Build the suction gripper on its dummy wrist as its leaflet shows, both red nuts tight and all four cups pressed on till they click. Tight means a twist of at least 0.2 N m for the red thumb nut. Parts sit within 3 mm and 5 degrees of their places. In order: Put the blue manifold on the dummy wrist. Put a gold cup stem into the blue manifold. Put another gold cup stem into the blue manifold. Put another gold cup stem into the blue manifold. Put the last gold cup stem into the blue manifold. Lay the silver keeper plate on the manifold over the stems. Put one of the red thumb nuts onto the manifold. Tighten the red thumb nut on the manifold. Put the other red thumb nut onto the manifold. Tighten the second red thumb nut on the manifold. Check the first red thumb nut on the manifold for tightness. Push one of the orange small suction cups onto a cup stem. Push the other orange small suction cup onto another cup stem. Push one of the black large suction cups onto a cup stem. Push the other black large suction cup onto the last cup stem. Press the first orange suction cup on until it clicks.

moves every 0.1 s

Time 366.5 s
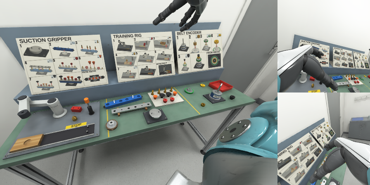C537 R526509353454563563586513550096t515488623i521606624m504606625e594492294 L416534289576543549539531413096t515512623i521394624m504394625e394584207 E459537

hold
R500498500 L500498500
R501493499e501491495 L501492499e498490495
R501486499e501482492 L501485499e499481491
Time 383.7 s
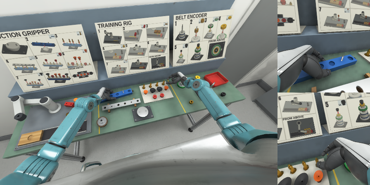C554 R552641375429567521528500596014t515527624i515567626m506544574e592602270 L458649350561576523535499406016t514474624i516430625m506457566e420605245 E486554

L506467497501501500500
L510460493m500499498
L522467486500502500500
L534480478500503500500
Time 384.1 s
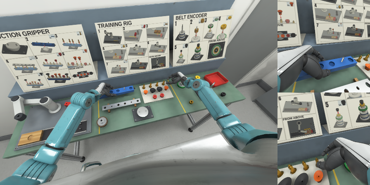C554 R552641375429567521528500596014t515527624i515567626m506544574e592602270 L463635346561576522534500406016t513474624i516430625m506456564e420606243 E486554

L541491474500504499500
L541496473500504499500e510506488
L542499473500504500500e505504491
L541499473500503500500t507464485m500499499e503502494
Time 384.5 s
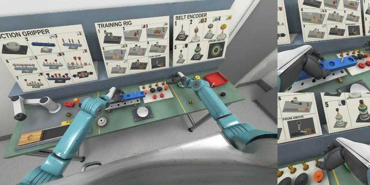C554 R552641375429567521528500596014t515527624i515567626m506544574e591602270 L481633335563576519529500404016t513474624i516430625m506456563e425609237 E486554

L542499472500503499500e509504492
L542499472500504499500e517506489
L538501475e521506488
L532504479499502500500
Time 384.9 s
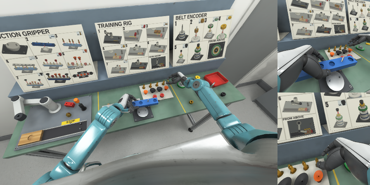C554 R552641375429567521528500596014t515527624i515567626m506544574e591602270 L498634323564575516525500403017t514474624i516430625m506455562e431612233 E486554

L522508485499502500500
L511510492
L503509497
L501505499
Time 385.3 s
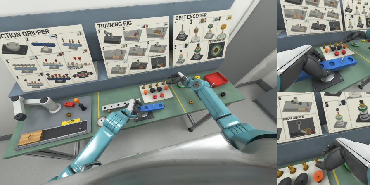C554 R552641375429567521528500596014t515527624i515567626m506544574e591602270 L505638319564575515523499403017t514474624i516430625m506455562e435613230 E486554

L500502500
L500501500
L499500500t507464485
hold
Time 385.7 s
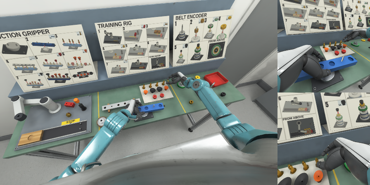C554 R552641375429567521528500596014t515527624i515567626m506544574e591602270 L505639319564575515523499403017t514474624i516430625m506455562e436613230 E486554

hold
L499501499499497498500
L499504499498495497500
L499506499499496498500
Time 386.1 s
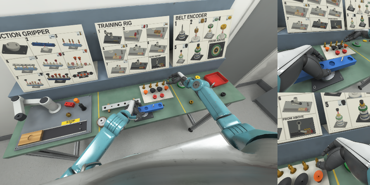C554 R552641375429567521528500596014t515527624i515567626m506544574e591602270 L505640319565574516527497404017t516474624i516430625m506455562e437613228 E486554

L500506500
L500505499
L500504499
L500502500
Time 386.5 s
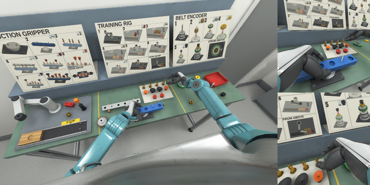C554 R552641375429567521528500596014t515527624i515567626m506544574e591602270 L505643319565574517528497404017t515474624i516430625m506455562e438613227 E486554

L500501500
hold
hold
R493507502 L500501500t503481494i501520494
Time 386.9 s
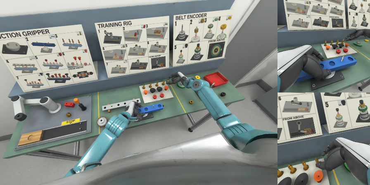C554 R552641375429567521528500596014t515527624i515567626m506544574e591602271 L505643319565574517528497404017t515474624i516430625m506455562e438613227 E486554

R487512503 Lt500499500i500501500
R486513504 Lt500501500i500499500
R489510504 L498499499t500501500i501498500
R494506502 L495493498t501501500i501498500
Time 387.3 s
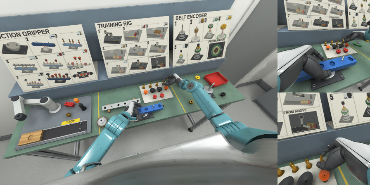C554 R547646377428567521528500596014t515527624i515567626m506544574e587603273 L504642319565574517528497404021t515477624i516428626m506455562e437613227 E486554

L492486497t501502500i501498500
L489482497t500510500i500492500m500501504
L484482497500501500500t500511500i499491500m500502507
L474485495500504500500t500508500i499494500m500501508
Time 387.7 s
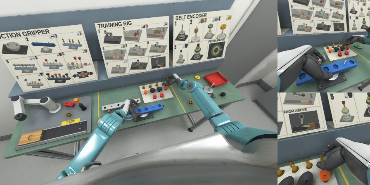C554 R546646377429567521528500596014t515527624i515567626m506544574e586604273 L498635317566574516527497404033t515486625i516420626m506456567e433613227 E486554

L463488492500506501500t500503500m500501507e455492499
L457491490501507500500m500500505e447487496
L454492490501508500500
L454493489501508500500m500500502
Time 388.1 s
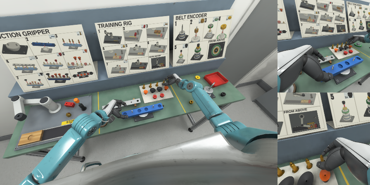C554 R546646377429567521528500596014t515527624i515567626m506544574e586604273 L479631313566574510517498401035t515487625i516419626m506457573e412608225 E486554

L454493490501508500500
L455493490501507500500
L457493490500507500500
L465494492500506500500
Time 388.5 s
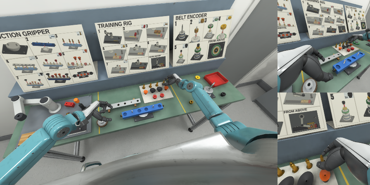C554 R547646377429567521528500596014t515527624i515567626m506544574e586604273 L461628308567574504506500400034t515487625i516419626m506457574e391595221 E486554

L474496495500505500500
L487498498
L496499499
hold
hold
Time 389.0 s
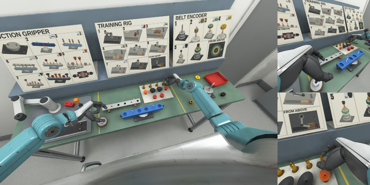C554 R546646377429567521528500596014t515527624i515567626m506544574e586604273 L456627307567574502503500400034t515487625i516419626m506457574e385588220 E486554

Rt500504500i500497500 L500501500
Rt500506500i500495500
Ri500494500
Rt500505500i500494500
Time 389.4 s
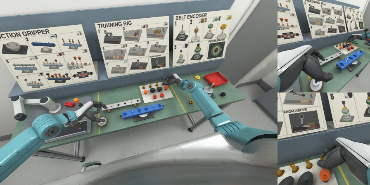C554 R546646377429567521528500596006t515532625i515562626m506544574e586604273 L456627307567574502503500400034t515487625i516419626m506457574e385588220 E486554

Rt500505500i501494500
Rt500505500i501494500
Rt500505500i501494500
Rt500503499i500496499
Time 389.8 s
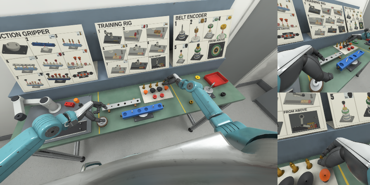C554 R546646377429567521528500596001t515535625i516558627m506544574e586604273 L456627307567574502503500400034t515487625i516419626m506457574e385588220 E486554

Rt501506498i501493497m500500497
hold
Rt501509498i502491498m500500497
Ri501491498m500500497
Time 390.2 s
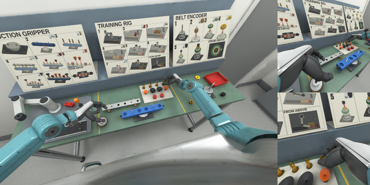C554 R547646377429567521528500596000t515535625i516557626m506544571e586604273 L456627307567574502503500400034t515487625i516419626m506457574e385588220 E486554

hold
Rm500500497
hold
R500499500m500500497
R499491499
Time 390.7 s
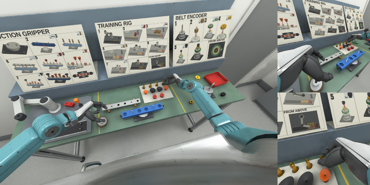C554 R546646377429567521528500596000t515535625i516557626m506544568e586604273 L456627307567574502503500400034t515487625i516419626m506457574e385588220 E486554

R499480499500499500500
R497468497500497500500
R493461493500496500500
R483467483499494500500
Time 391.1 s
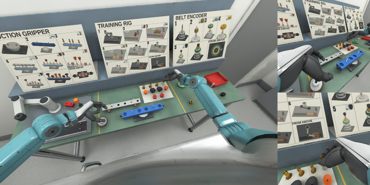C554 R545634375428567519525500597000t515535625i516557626m506544566e589603272 L456627307567574502503500400034t515487625i516419626m506457574e385588220 E486554

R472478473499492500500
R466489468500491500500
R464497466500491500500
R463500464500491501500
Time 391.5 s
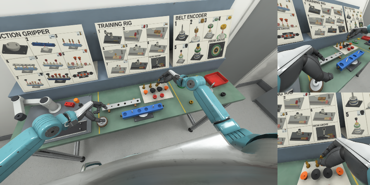C554 R531628362427567510513500599000t515535625i516557626m506544566e589605266 L456627307567574502503500400034t515487625i516419626m506457574e385588220 E486554

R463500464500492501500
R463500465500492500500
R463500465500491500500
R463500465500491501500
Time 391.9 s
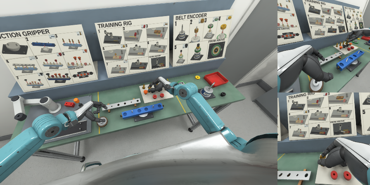C554 R515628346426567501501500600000t515537625i516554626m506544566e586608258 L456627307567574502503500400034t515487625i516419626m506457574e385588220 E486554

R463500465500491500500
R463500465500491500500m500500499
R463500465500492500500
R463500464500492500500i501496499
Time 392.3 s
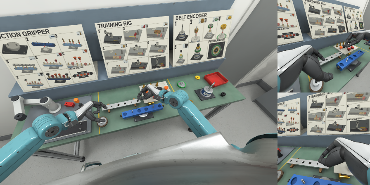C554 R499628331426567492489500599000t516540624i517552625m506544566e580610253 L456627307567574502503500400034t515487625i516419626m506457574e385588220 E486554

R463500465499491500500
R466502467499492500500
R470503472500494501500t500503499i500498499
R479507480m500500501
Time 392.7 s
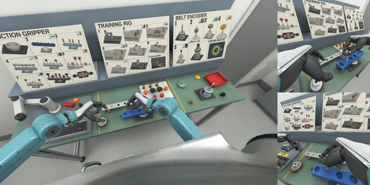C554 R484628316427567483478500597000t516540624i517551625m506544565e573612248 L456627307567574502503500400034t515487625i516419626m506457574e385588220 E486554

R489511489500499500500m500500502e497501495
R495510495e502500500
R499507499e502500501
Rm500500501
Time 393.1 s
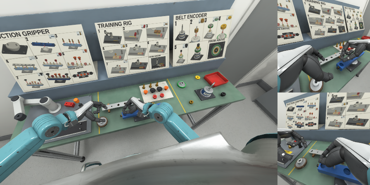C554 R481632313428567483477500597000t516540624i517552625m506544567e572612246 L456627307567574502503500400034t515487625i516419626m506457574e385588220 E486554

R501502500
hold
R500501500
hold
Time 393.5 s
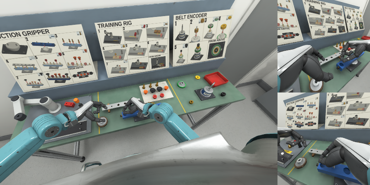C554 R481633313428567483477500597000t516540624i517552625m506544568e573612246 L456627307567574502503500400034t515487625i516419626m506457574e385588220 E486554

hold
R511492508502498494500t500502499
R524485516503496488500t500499500i500501500m500500502
R532485521504495485500t499493500i499508500m500500504
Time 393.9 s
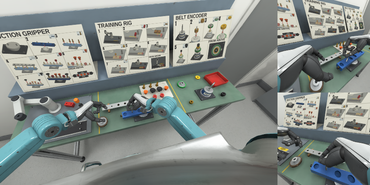C554 R488629317436575483473500596000t516539624i517553625m506544569e575612251 L456627307567574502503500400034t515487625i516419626m506457574e385588220 E486554

R535488522505495484500t500489501i499513501m500500503
R539491523505495484500m500500502
R541495524505495484500i499507500m500500502
R542499525505496484500t500497500m500500502
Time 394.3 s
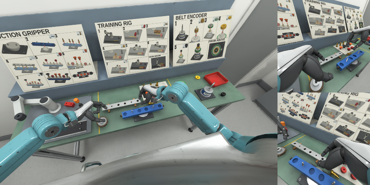C554 R506627328457589485466499594010t515529625i515564625m506544572e585607264 L456627307567574502503500400034t515487625i516419626m506457574e385588220 E486554

R542502524506496484500m500500502
R538509520505496486500m500500502
R532517516504496488500
R523519511503498491500
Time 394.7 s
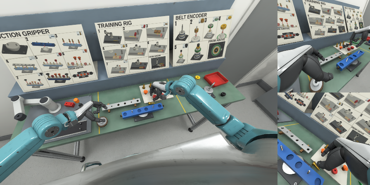C554 R522632336477597490461500592011t515528625i515565625m506544574e594601269 L456627307567574502503500400034t515487625i516419626m506457574e385588220 E486554

R513516506503499495500
R507511502502499497500
R504507501
R501504501500500499500
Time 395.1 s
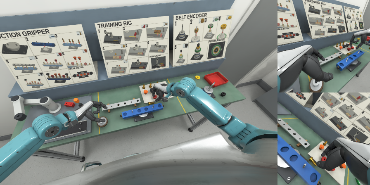C554 R525636337481598492460500592012t515528625i515565625m506544574e596600269 L456627307567574502503500400034t515487625i516419626m506457574e385588220 E486554

R500502500
hold
hold
hold
R490501498501504494500t499506500i500496500
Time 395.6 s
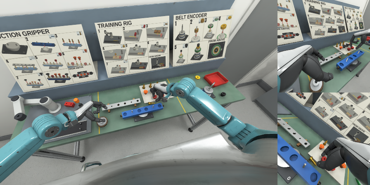C554 R525637337482598492461500592011t515528625i515565625m506544574e596600269 L456627307567574502503500400034t515487625i516419626m506457574e385588220 E486554

R481501497501509488500
R476500496502511486500t500506500i500496500
R476501496502511486500t500505500i500496500
R479505497501510487500t500505500i500496500
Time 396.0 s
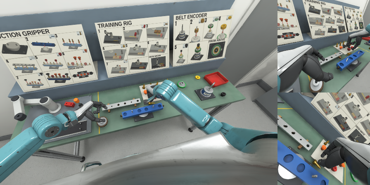C554 R516637336501600495476505597002t515535625i516560625m506544574e581606272 L456627307567574502503500400034t515487625i516419626m506457574e385588220 E486554

R482509498501509489500t500505500i500496500
R488512498501505493500t500505500i500495500
R495513499501502497500t500505500i500495500
R499514500t500504500i501495500
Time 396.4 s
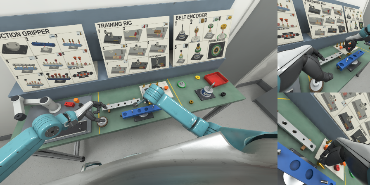C554 R512643335509599496483505598000t515541625i516555626m506544574e572608273 L456627307567574502503500400034t515487625i516419626m506457574e385588220 E486554

R500514500t500502500i500496500
R500513500t501505498i501495498m500500499
R501513499t501511496i502490496m500500497
R503510500
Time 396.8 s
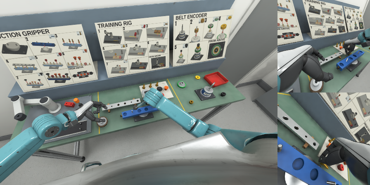C554 R512648335509599496483505598000t515543624i517553625m506544573e572609271 L456627307567574502503500400034t515487625i516419626m506457574e385588220 E486554

R506507501t500505499i500496499m500500497
R508504502500502500500i500496499m500500497
R509501502500504500500i500496499m500500497
R510500502500505500500t501504498m500500497
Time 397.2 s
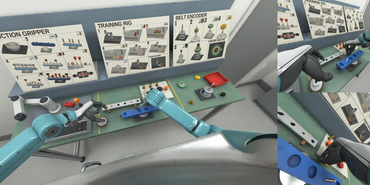C554 R516649336509600496487505599000t515542625i516553626m506544569e573609270 L456627307567574502503500400034t515487625i516419626m506457574e385588220 E486554

R510500501500506500500i501496499
R510500501500506500500
R510500501500506500500t501509497i502492497
R510500501500506500500t501514495i502487495m500500499
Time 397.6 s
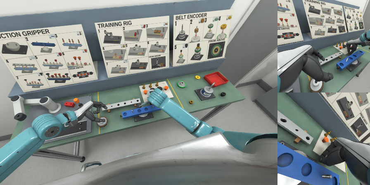C554 R520650336508600495496505600000t515542624i517553626m507544568e574609269 L456627307567574502503500400034t515487625i516419626m506457574e385588220 E486554

R509500501500506500500m500500497
R509500501500506499500t502514495i502487495
R508500500500506500500t502514495m500500497
R507500499500505500500m500501498
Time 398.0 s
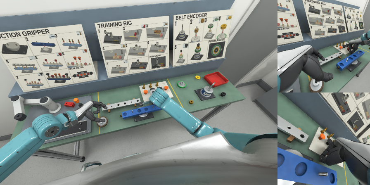C554 R524650336508600494505505600000t515544624i518553626m507544564e575609268 L456627307567574502503500400034t515487625i516419626m506457574e385588220 E486554

R507500499500504500500m500501498
R507500500500504500500
R507500500500504500500
R507500500500504500500
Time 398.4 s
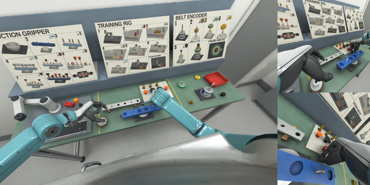C554 R527650336507600494511505599000t515544624i518553626m507545563e575609266 L456627307567574502503500400034t515487625i516419626m506457574e385588220 E486554

R506499500500504499500
R503497500
R500494500500501500500
R499489500e501498505
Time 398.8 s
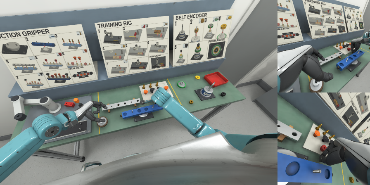C554 R528648336508599494514505599000t515544624i518553626m507545563e575609266 L456627307567574502503500400034t515487625i516419626m506457574e385588220 E486554

R499485500
R500488500
R500492500
R500495501
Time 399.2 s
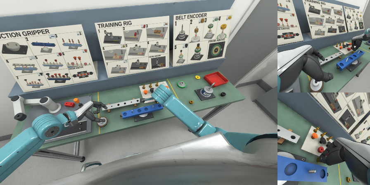C554 R528643336508599494514505599000t515544624i518553626m507545563e576609268 L456627307567574502503500400034t515487625i516419626m506457574e385588220 E486554

hold
R500499500
Rt501505498i500494498m500501498
Rt500502499i499497499m500500501
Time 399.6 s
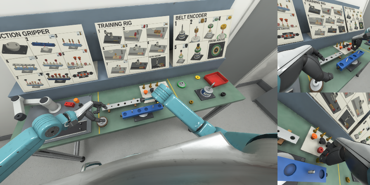C554 R528642336508599494514505599000t515543624i517553626m507545562e575609268 L456627307567574502503500400034t515487625i516419626m506457574e385588220 E486554

Ri500497499m500499503
R501500500500500501500i500497499m500499504
R507499502501499507500t500498499i500501499m500499504
R515497503503498513500t500490500i499508500m500500506
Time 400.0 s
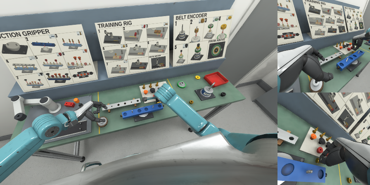C554 R530642337501600495513505599000t514541624i517554626m507544567e578609267 L456627307567574502503500400034t515487625i516419626m506457574e385588220 E486554

R519495504504497516500t500485500i498513500m500499508
R518495504504497517500
R517496504504497517500i499507500
R516497503504497517500
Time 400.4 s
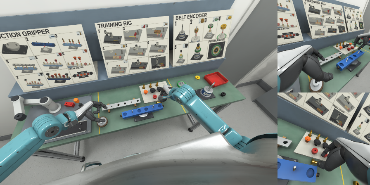C554 R536640339476597500507502600012t514528624i515566626m507543574e591605259 L456627307567574502503500400034t515487625i516419626m506457574e385588220 E486554

R514499501503498518500
R512501499502499518500t501500500
R510503497501499517500
R508505495501499517500
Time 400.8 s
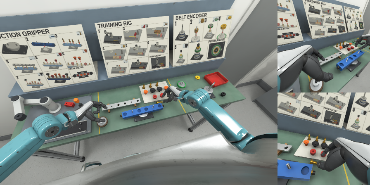C554 R540640338452588502505501600013t515527624i515567626m507543574e601600252 L456627307567574502503500400034t515487625i516419626m506457574e385588220 E486554

R508505495501499518500e521485490
R508505495501499518500
R507505495501499518500
R506505495501499517500t500501500
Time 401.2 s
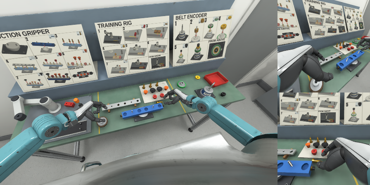C554 R542642336430572502503500600013t515527624i515567626m507543574e610593249 L456627307567574502503500400034t515487625i516419626m506457574e385588220 E486554

R506503496500499515500
R505503497500500512500e519477517
R505503499500501508500e508489508
R503502499500500505500e499500499
